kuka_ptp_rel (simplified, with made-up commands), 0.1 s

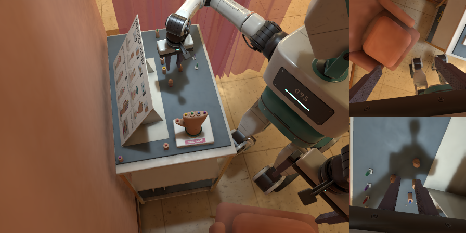R joints -35 88 52 122 -89 111 -41, 311 -452 866, -3 -15 -99, 94 -33 2, 34. L joints 152 34 -122 91 139 -99 47, 395 194 1076, 0 0 -100, 0 -100 0, 128. Torso joints 217. Base. Camera 709 115 1742, -26 -37 -89, -80 60 -1

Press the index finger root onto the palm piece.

R: PTP_REL {A1 -0.15, A2 -1.15, A3 -0.63, A4 -2.38, A5 -2.19, A6 -0.68, A7 -5.80}
